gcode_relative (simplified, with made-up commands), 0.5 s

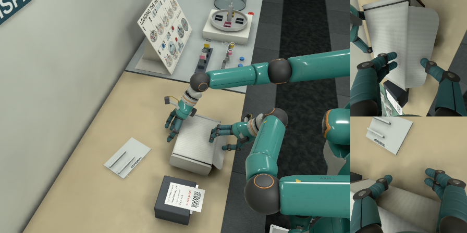R 677 -23 43, 36 41 -84, 28 -90 -32, 70, tips 0 -44 146, 12 43 147, -12 43 146. L 482 -4 73, 67 2 -75, -74 -3 -67, 49, tips 0 34 145, 12 -32 147, -12 -32 147. Base. Camera 458 647 925, 19 -64 -75, -96 -28 0

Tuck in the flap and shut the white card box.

T1 G91 G1 X0.0 Y0.0 Z0.0 A0.0 B0.0 C0.0 S69.9
T2 G91 G1 X-52.0 Y-10.1 Z38.0 A0.0 B0.0 C0.0 S50.6
T2 M100 (thumb) 0.0 -2.0 -0.5
